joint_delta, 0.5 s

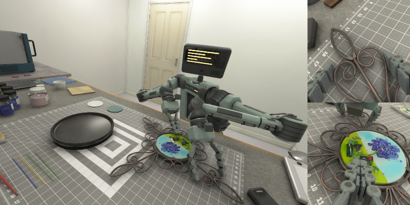R joints 68 2 -67 108 -123 59 17, 421 304 38, 15 85 -50, 99 -16 1, 0. L joints 135 83 -127 124 -124 113 108, 432 534 21, 13 70 -70, 98 -18 0, 90. Torso joints 279. Camera 777 756 403, -41 -83 -39, -91 40 11

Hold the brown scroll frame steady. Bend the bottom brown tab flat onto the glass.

R529489509488536544506500 L503501503503502502496490 T499
